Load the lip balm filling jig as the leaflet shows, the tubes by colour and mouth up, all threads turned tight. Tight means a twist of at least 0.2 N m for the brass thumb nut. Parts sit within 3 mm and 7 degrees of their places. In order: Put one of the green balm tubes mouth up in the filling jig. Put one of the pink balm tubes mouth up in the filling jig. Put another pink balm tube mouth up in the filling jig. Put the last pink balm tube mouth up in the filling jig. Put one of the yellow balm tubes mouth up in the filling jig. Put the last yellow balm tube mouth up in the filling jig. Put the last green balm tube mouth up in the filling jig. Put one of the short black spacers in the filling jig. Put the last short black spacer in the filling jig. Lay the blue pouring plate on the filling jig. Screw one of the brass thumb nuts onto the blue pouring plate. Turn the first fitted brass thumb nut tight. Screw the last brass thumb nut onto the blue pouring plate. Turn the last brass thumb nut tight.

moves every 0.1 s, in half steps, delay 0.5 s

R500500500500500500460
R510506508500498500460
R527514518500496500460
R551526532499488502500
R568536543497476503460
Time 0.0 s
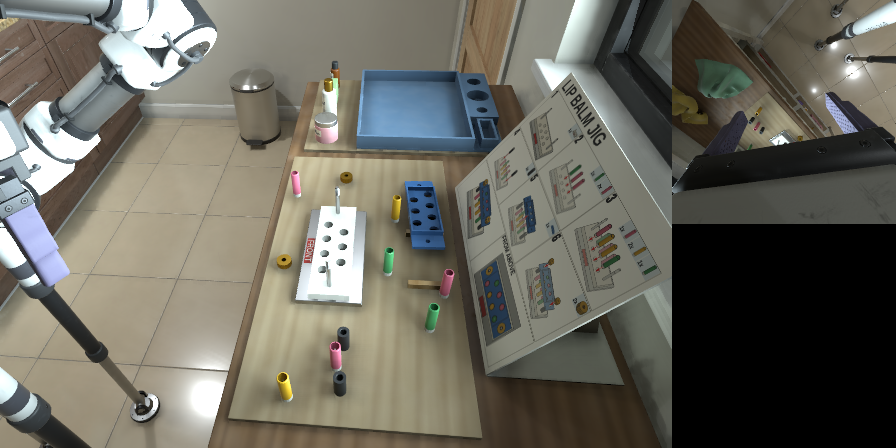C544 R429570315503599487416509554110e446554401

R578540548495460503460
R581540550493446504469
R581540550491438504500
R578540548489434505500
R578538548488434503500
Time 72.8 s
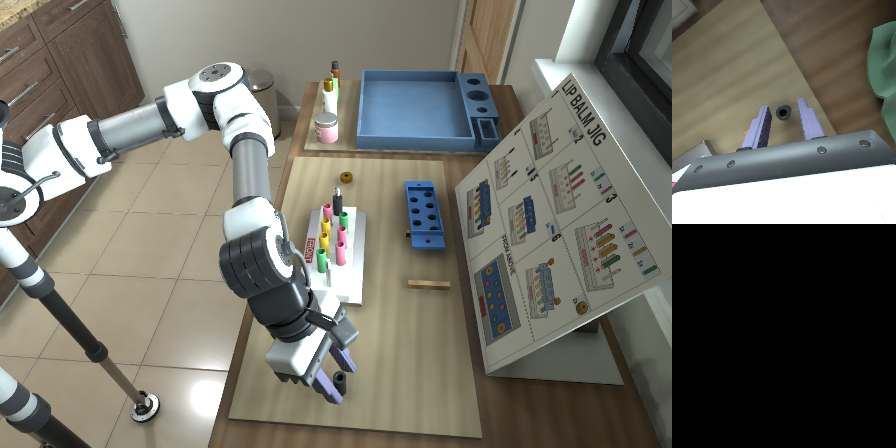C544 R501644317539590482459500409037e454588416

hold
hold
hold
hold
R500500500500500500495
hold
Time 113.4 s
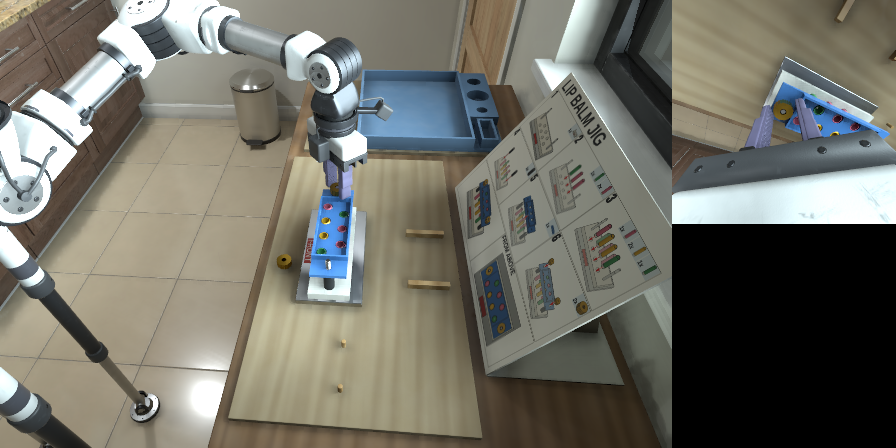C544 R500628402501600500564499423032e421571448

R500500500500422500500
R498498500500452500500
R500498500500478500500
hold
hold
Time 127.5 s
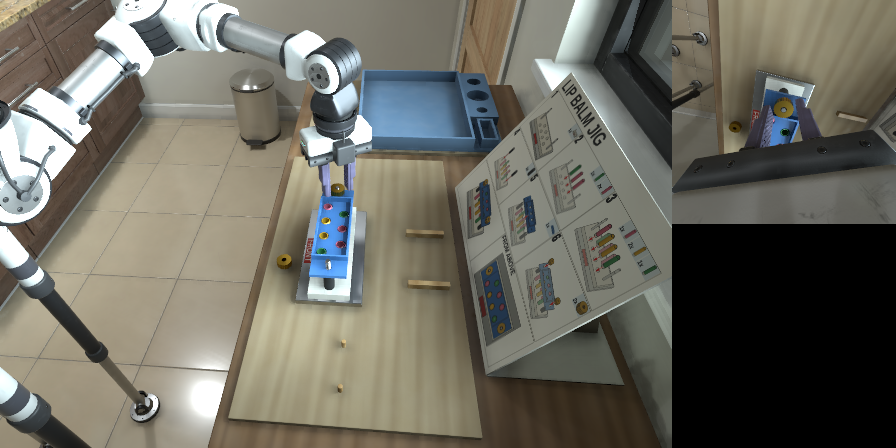C544 R500628402501600500591499542032e421569448

R500500500500526500500
R500500500500554500500
R500500500500580500500
R500500500500596500500e506530509
R500500500502602500500
R500500500502604500500
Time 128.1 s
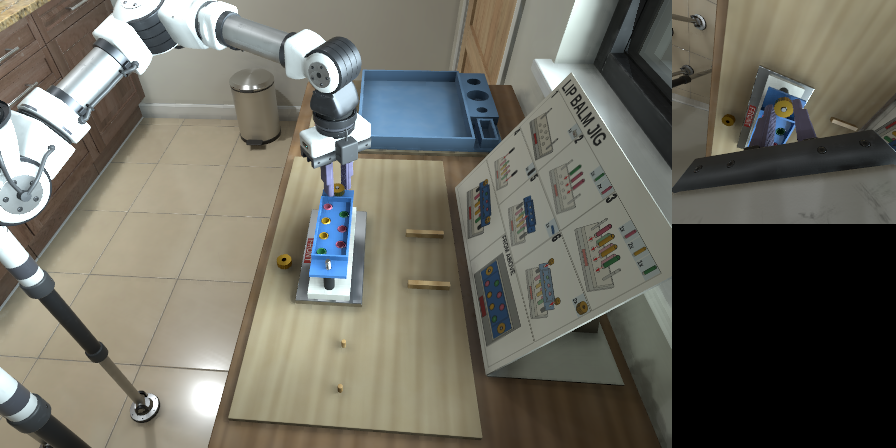C544 R500628402501600499587499549025e421568447

R502500500500606500500
R502500500500606500500
R502500500500606498500
R502500500500606498500
R502500500500606498500
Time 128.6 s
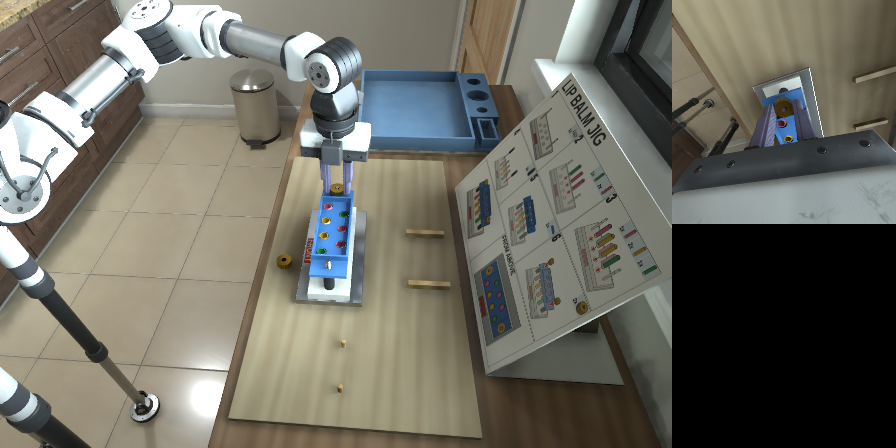C544 R500628402501600500596499472025e422574449

R504500499500606498500
R504500499500606498500
R503500497500606498500e507526502
R503500497500606498500
R503500497500606498500
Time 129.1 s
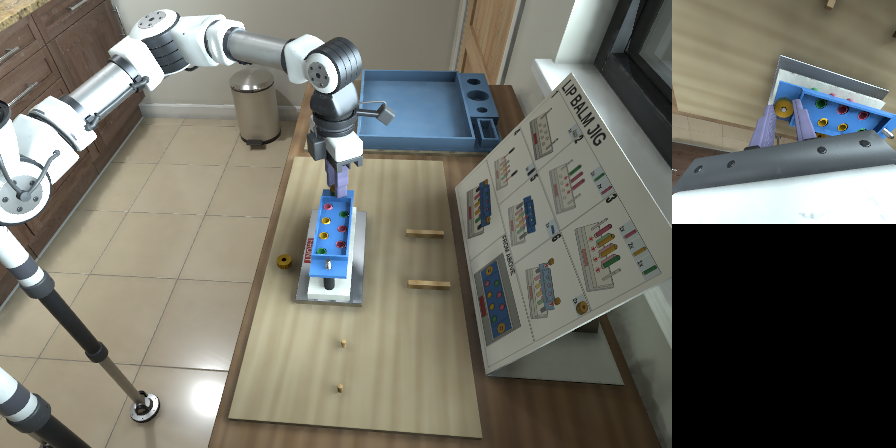C544 R500628402500600500532500405025e423579450

R503500497500606500500
R503500497500606500500
R503500495500606498500
R503500495498606499500e494490501
R501500496498598499500
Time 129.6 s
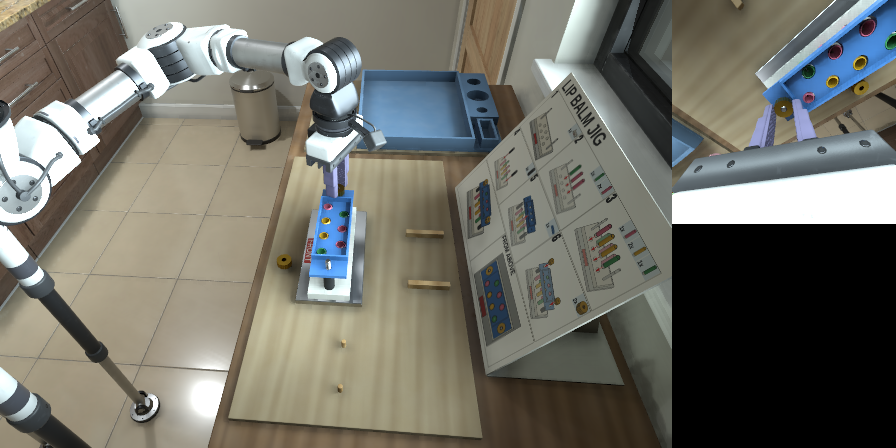C544 R500628403500600500441500419025e424584451

R501500496500588500500
R501500496500578500500
R501500496500568500500
R501500496498564500500
R501500498500564498500
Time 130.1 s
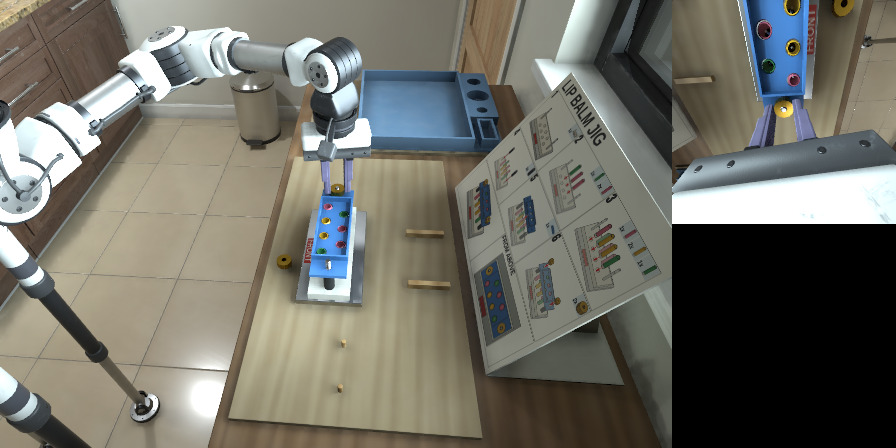C544 R500628403501600500400501501025e425586451

R502500500500564498500
R501500498500562498500e496480499
R500500500500494500500e500500500
hold
hold
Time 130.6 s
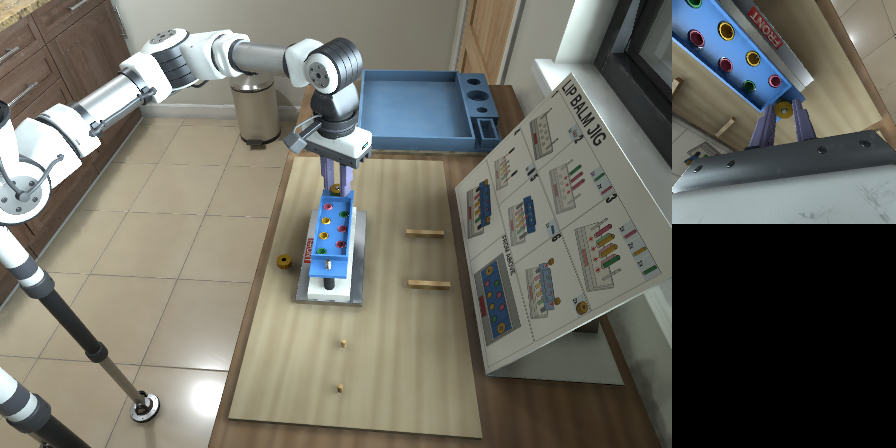C544 R500628402500600500421500562024e425587451

hold
hold
R500500500500522500500e494476500
R500500500500546500500
R500500500500558500500
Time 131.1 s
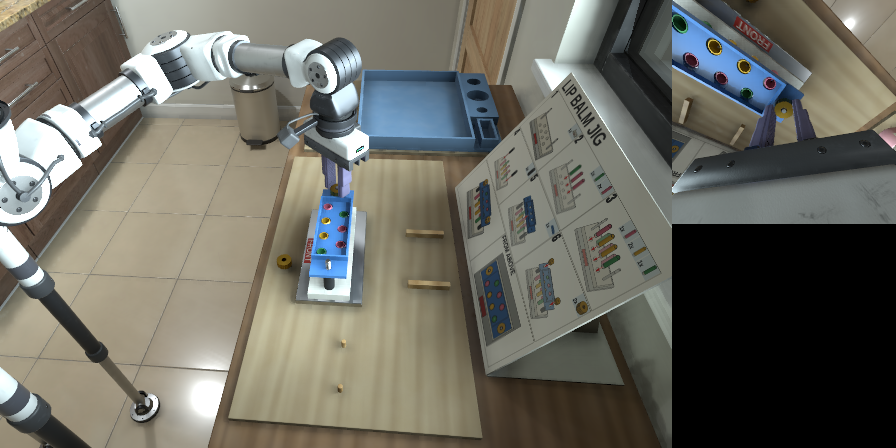C544 R500628403500600500432500573024e425588451

R500500500500560500500
R500500500500560500500
R500500498500558500500
R500500500500554500500
R500500500500550500500
R500500500500544500500
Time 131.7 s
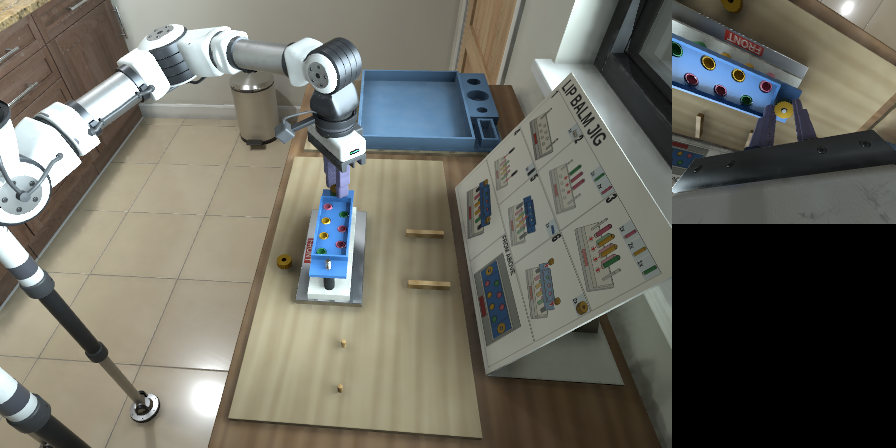C544 R500628403500600500452500588025e425586451

R500500500500534500511
R500500500500518500500
hold
R500500500500502500500
hold
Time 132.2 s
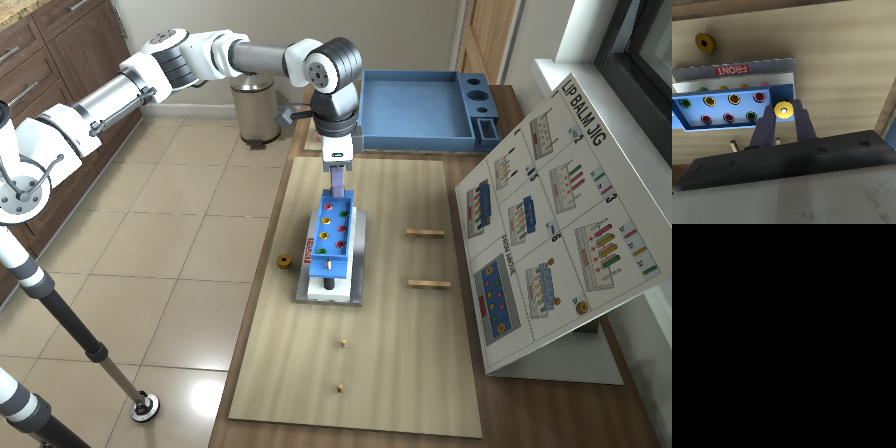C544 R500628403500600500499500600025e425587451

hold
hold
hold
R491482488500488500510
R482462478500474500500e489452497
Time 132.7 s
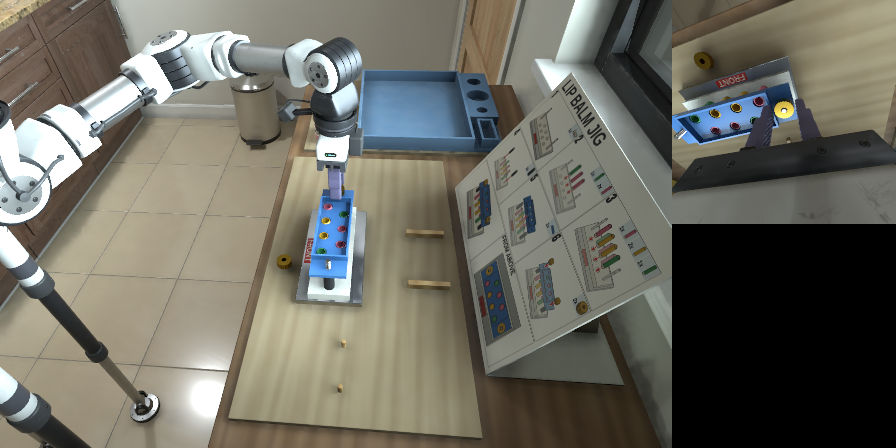C544 R500628403500600500515500599036e425588451

R477454473500456500500e484432494
R477458475500440500500e484440494
R480466478498432500500
R481472480498430500500
R481474480498428500500
R483474480500428500500e495480495
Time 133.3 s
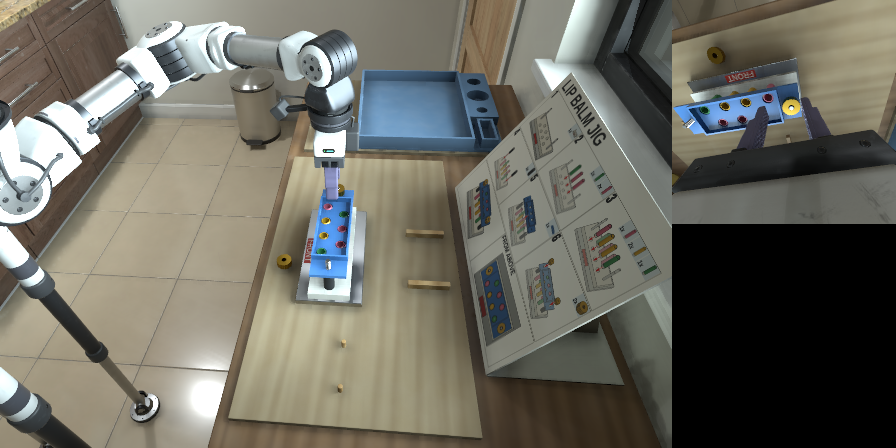C544 R498623400500600500503500600046e424584451

R482476478500430500500
R480480476499430502500
R478482477499430502500
R477486473500430500500e492476494
R477494473500430500500e495486497
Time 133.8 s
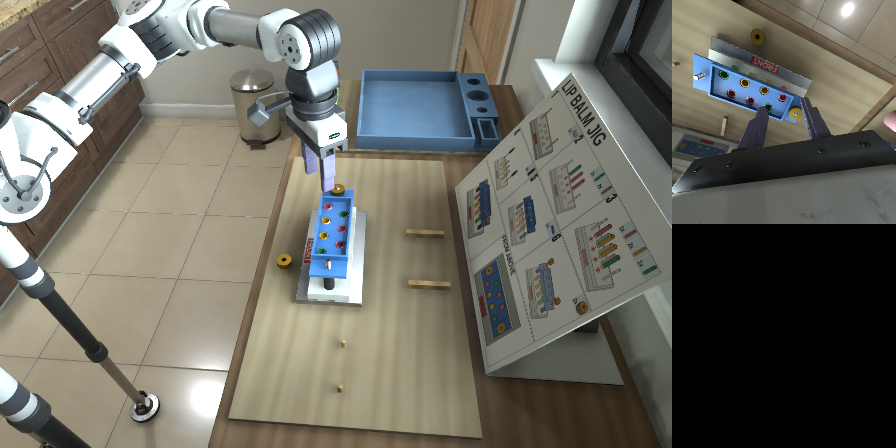C544 R492615394501600499443501582046e421572449

R477502473500430500500e502506501
R477512475500430500500e500506502
R480520476498430500500e505512503
R483526480498428500500e505516505
R485528481498428500500e502508501
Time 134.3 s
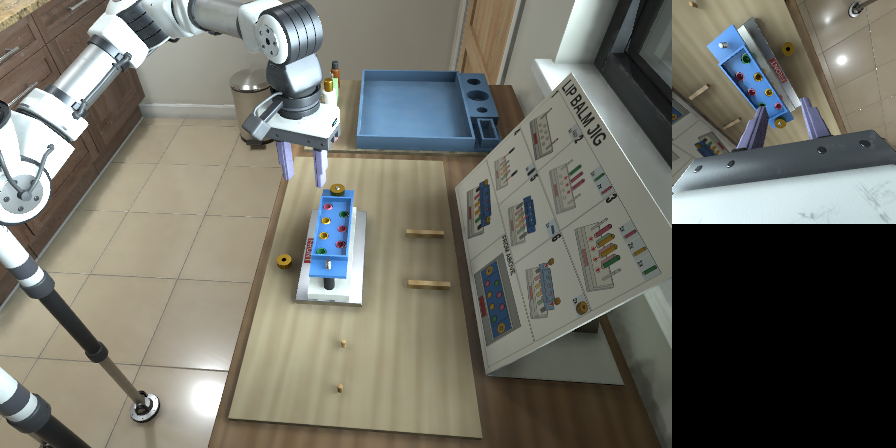C544 R486610387501600500405501533046e419565447

R485530483500430500500e504510501
R486530485500430500500e507518504
R488534484500430500500e505510503
R488536486498430500500
R491536488498430500500e507518502
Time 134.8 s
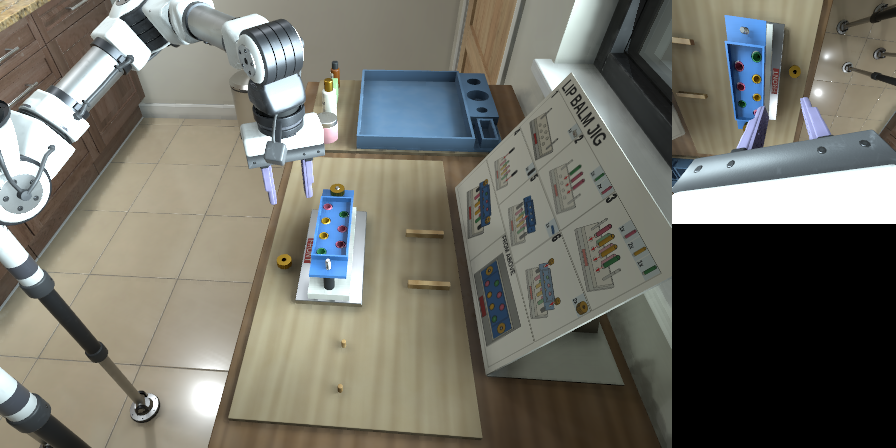C544 R481615381501600499405501469046e420567448

R491540490500430500500e509526504
R494556491500436502500
R492568494500446502500
R495564495498468500500
R497552497
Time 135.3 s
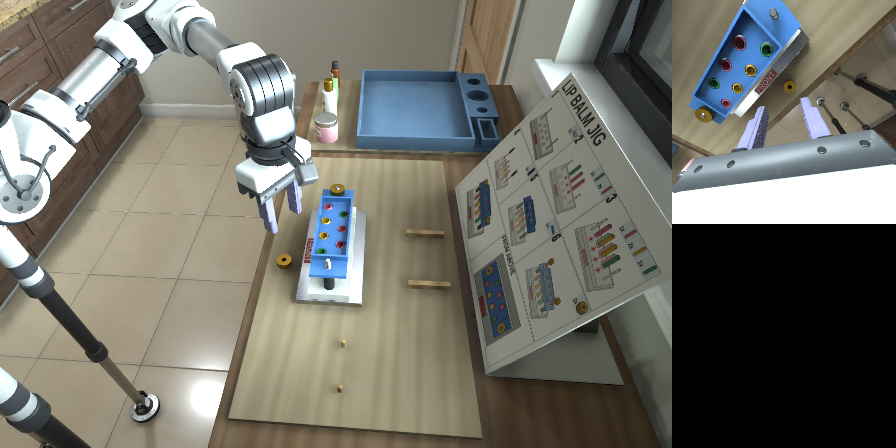C544 R478623377501600500442500418046e420569448

R500530498
hold
hold
hold
hold
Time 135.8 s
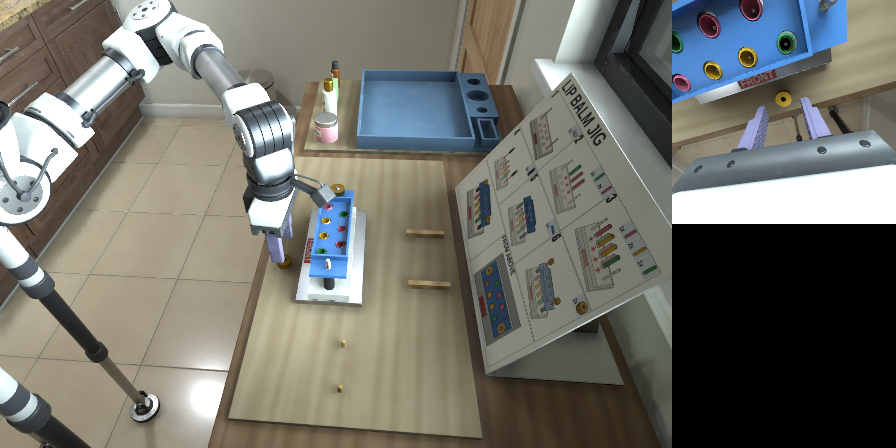C544 R476639376500600499483499401046e422574449

R499514502
R497528503502500501500
R497530503
R500522500
R500512500
hold
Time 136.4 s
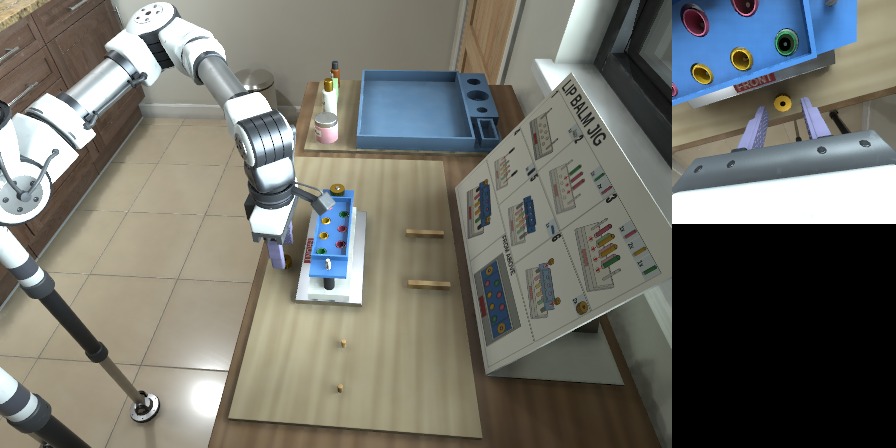C544 R476641376501600499483499401046e423576449

hold
R500500500500500500474
hold
hold
hold
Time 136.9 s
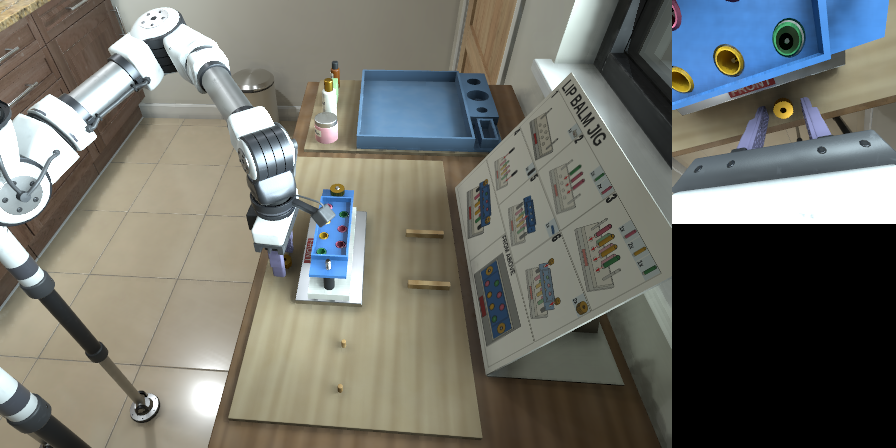C544 R476647376500600500483500401046e424578449

hold
hold
hold
R500500500500500500493
R500500500500500500504
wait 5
R500478500500498500500
R502456500500490500500
R504438499500464500500
R505434497500436500500e497478495
R509438494500418500500e502486493
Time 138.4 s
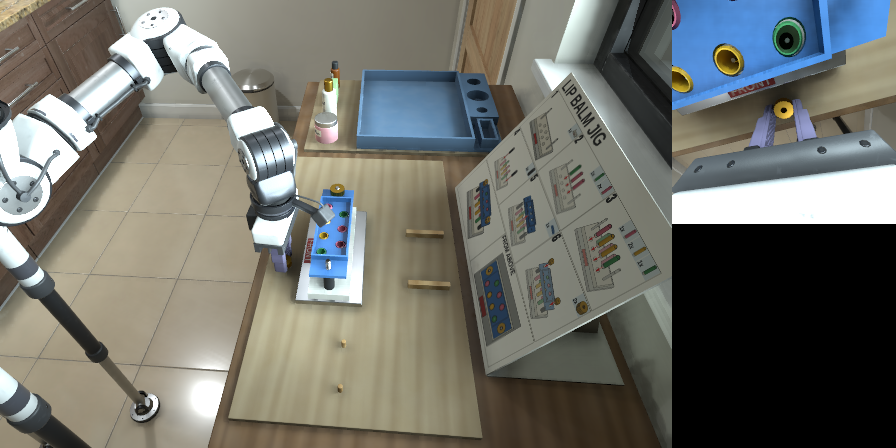C544 R476647376500600500483500401025e424578449

R511446493500410500500e508494492
R514450488500408500500e513490486
R519454485500410500500e516482480
R526460479500410502500e525488475
R531466476500408502500e530488470
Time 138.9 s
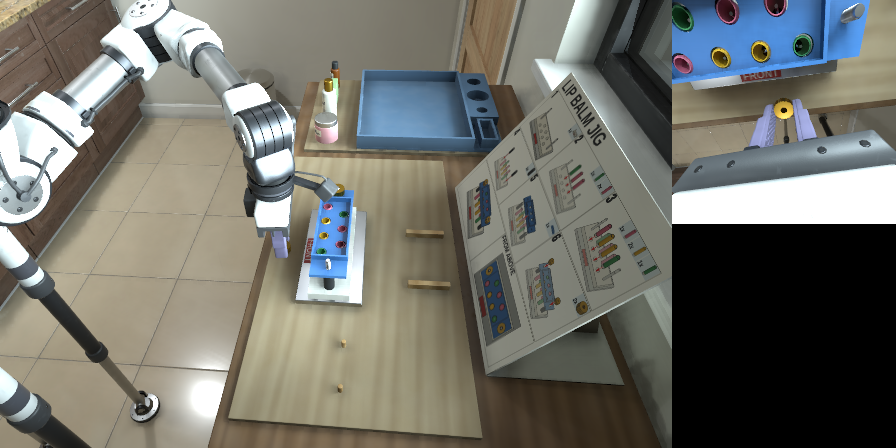C544 R476635376500600500508500400025e422572448

R536480470500408500500e537500468
R542492469502410500500e539502466
R545500464502418500500e537492460
R547502464500428500500e534484456
R539506467500454498500
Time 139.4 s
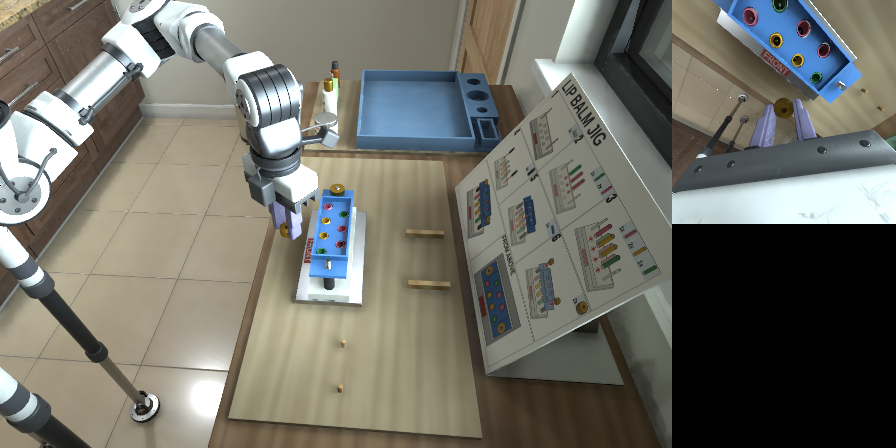C544 R481622372500600500578500438025e426569444

R531508476500480498500
R519512485
R510512491
R503510497500500500500
R502506500
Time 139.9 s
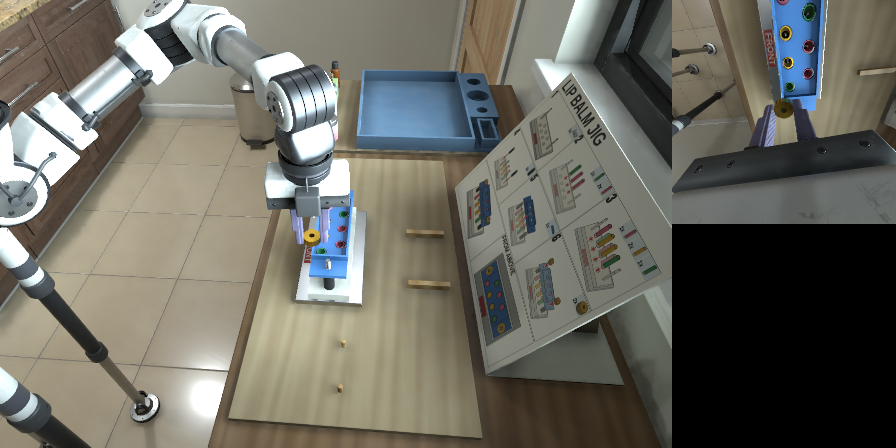C544 R491620363499600500600501509025e435568434

R500504500
hold
hold
hold
hold
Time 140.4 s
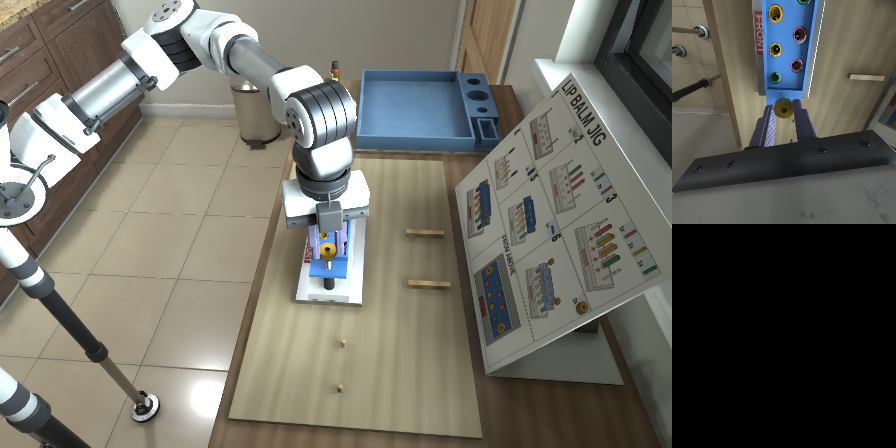C544 R496623359500600500598500518025e439568430

R500500500
R499504496
R499506496
R500508498
R500508500
R500508500
R500508500
R500510500
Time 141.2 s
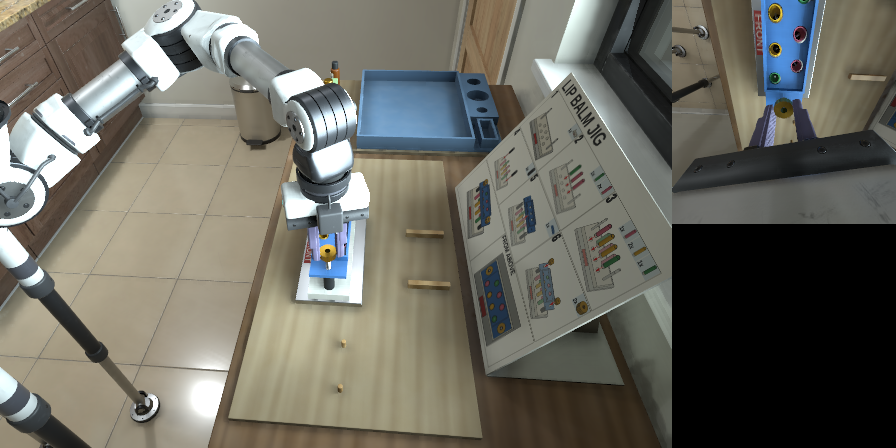C544 R496623359500600500598500518025e439569430

R500510500
R500508500
R500506500
hold
hold
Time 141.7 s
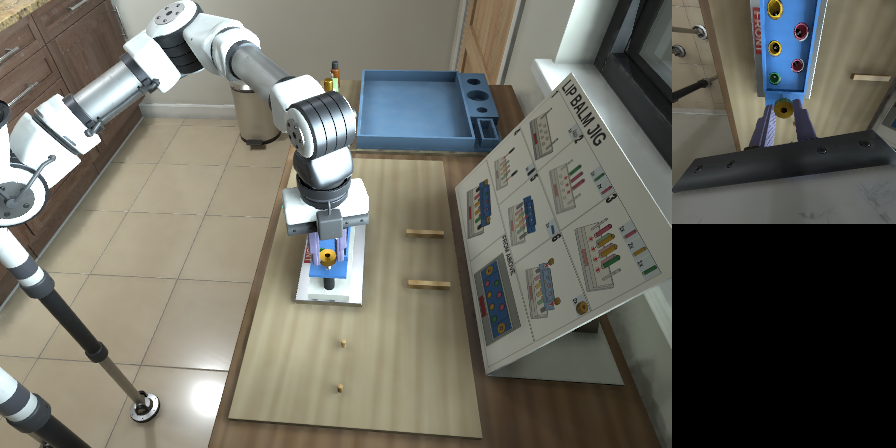C544 R496626359500600500598500518025e440569430

R500502498500526500500
R500502498500556500500
R500502498500584500500
R500502498500602500500
R500502500500610500500e509532504
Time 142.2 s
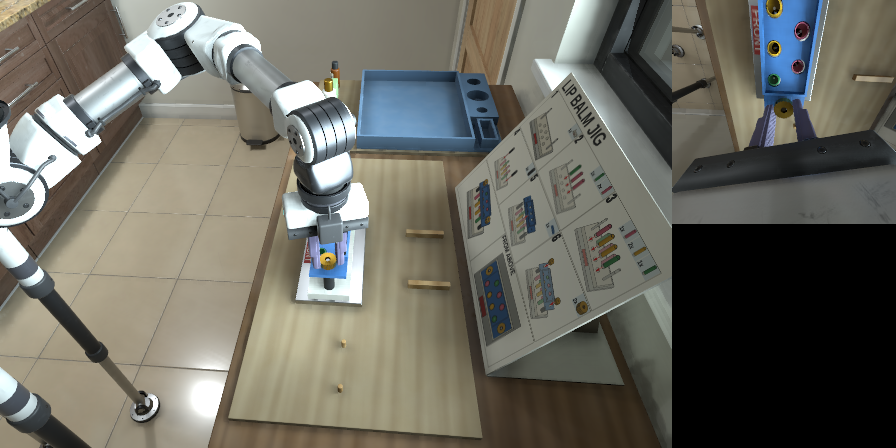C544 R496627359500600500598500518025e440570430

R500502498498610500500
R500502498498610500500
R501502498500612500500
R501502498500612500500
R501502498498612500500
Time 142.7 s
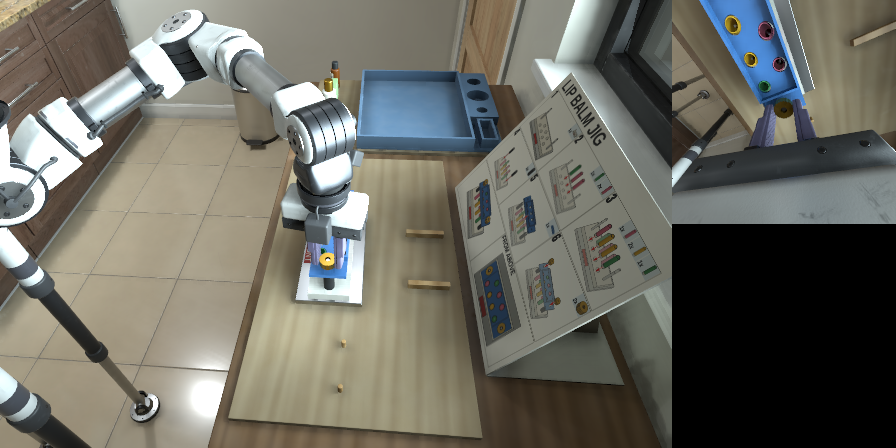C544 R496627359500600500594500465025e441574431

R501502498498612500500
R501502498498612499500e505528503
R501502498498612499500
R501502498498612500500
R501502498498612500500e498492500
